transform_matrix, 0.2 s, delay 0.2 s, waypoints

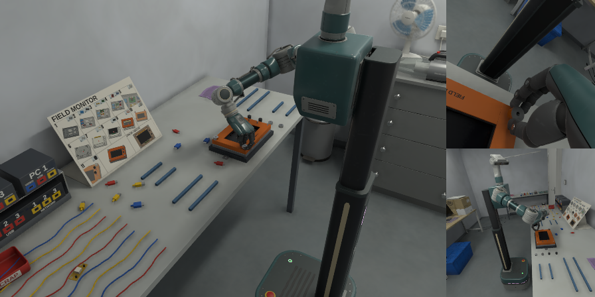R 360 -61 870, 0 0 -100, -99 14 0, 12, tips 15 33 124, 24 60 125, 6 61 125, -10 42 56, -22 42 51. Base. Camera -234 1048 1715, 44 -70 -57, -85 -52 -2
matrix: -0.140 -0.990 0.001 0.360 -0.990 0.140 0.005 -0.061 -0.005 0.000 -1.000 0.870; gripper: 0.012; thumb: 0.015 0.033 0.124; index: 0.024 0.060 0.125; middle: 0.006 0.061 0.125; ring: -0.010 0.042 0.056; little: -0.022 0.042 0.051
base: 0.000 0.000 0.000

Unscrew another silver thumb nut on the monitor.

matrix: 0.422 -0.906 0.001 0.360 -0.906 -0.422 0.002 -0.061 -0.002 -0.002 -1.000 0.870; gripper: 0.015; thumb: 0.015 0.031 0.124; index: 0.024 0.061 0.125; middle: 0.006 0.063 0.125; little: -0.021 0.041 0.052
